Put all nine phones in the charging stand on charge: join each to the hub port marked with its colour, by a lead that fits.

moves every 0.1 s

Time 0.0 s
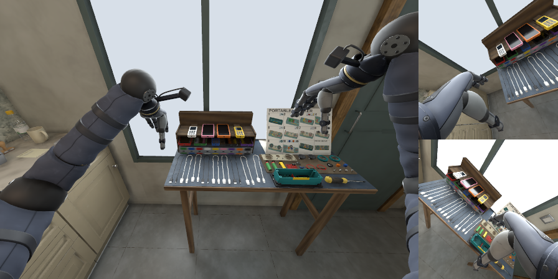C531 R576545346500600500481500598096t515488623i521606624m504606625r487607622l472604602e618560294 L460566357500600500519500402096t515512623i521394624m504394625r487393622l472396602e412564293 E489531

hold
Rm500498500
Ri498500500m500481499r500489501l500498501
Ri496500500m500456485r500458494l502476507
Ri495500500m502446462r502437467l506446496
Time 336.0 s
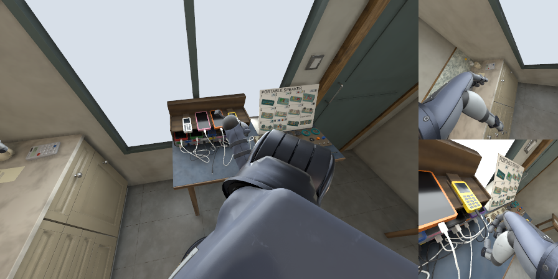C549 R540651380498600510572495570007t517531606i518563608m506543574r490541564l478539560e551630286 L382558299500600500580500439096t515512623i521394624m504394625r487393622l472396602e389556219 E447550

R481509477499466501500e541490470
R478512477499466501500e536489473
R475514477500465500500e535486478
R473516477500465500500e534484484
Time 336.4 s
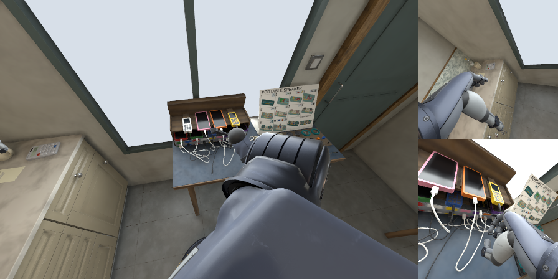C549 R532656371494600506533496594007t517531606i518563608m506543574r490541565l479539560e568625275 L382558299500600500580500439096t515512623i521394624m504394625r487393622l472396602e389556219 E447550

R473517478500465501500e534481492
R474518479500465501500e534479501
R476518481500466501500e534476511
R479518483500466501500
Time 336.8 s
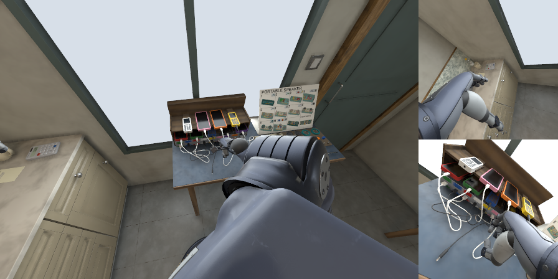C549 R519664360492600502474496596007t517531606i518563608m506543574r490541565l479539560e582616275 L382558299500600500580500439096t515512623i521394624m504394625r487393622l472396602e389556219 E447550

R483518484500465500500e530472528
R486517486500465500500e527469537
R488516488500465501500e524462550
R489516489499465501500
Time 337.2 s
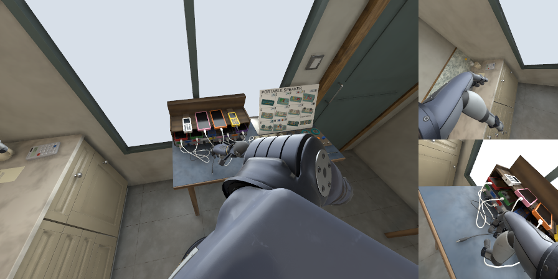C549 R512671353492600498428496569007t517531606i518563608m506543574r490541565l479539560e594602291 L382558299500600500580500439096t515512623i521394624m504394625r487393622l472396602e389556219 E447550

R491516490499467500500
R493516492500470500500
R495515495500473500500e484463560
R498512498501477499500e484485534
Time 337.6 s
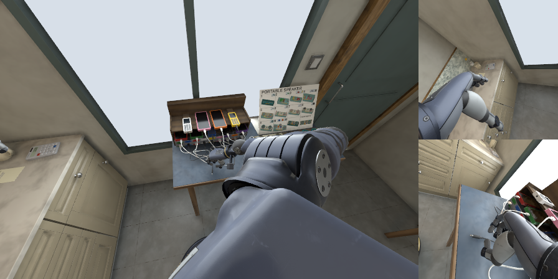C550 R508679347494600493404496529007t517531606i518563608m506543574r490541565l479539560e592584319 L382558299500600500580500439096t515512623i521394624m504394625r487393622l472396602e389556219 E447550

R499509499501481500500e490505510
R499508498500486501500
R499507498500491501500
R499506499500495500500
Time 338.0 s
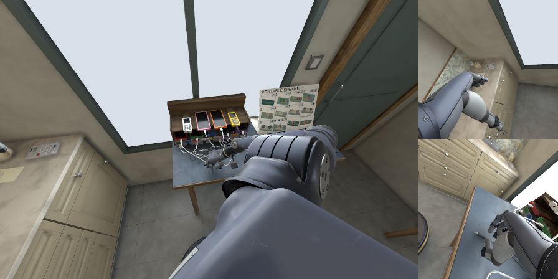C549 R508682347495600493400496509007t517531606i518563608m506543574r490541565l479539560e589588321 L382558299500600500580500439096t515512623i521394624m504394625r487393622l472396602e389556219 E447550

R499505500
hold
hold
hold
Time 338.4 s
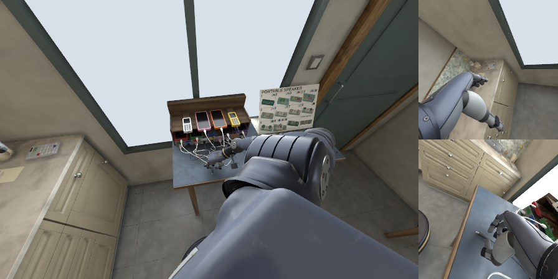C549 R508683347495600493400496506007t517531606i518563608m506543574r490541565l479539560e589589320 L382558299500600500580500439096t515512623i521394624m504394625r487393622l472396602e389556219 E447550

R501500500
hold
R499502499
R495506498500499500500
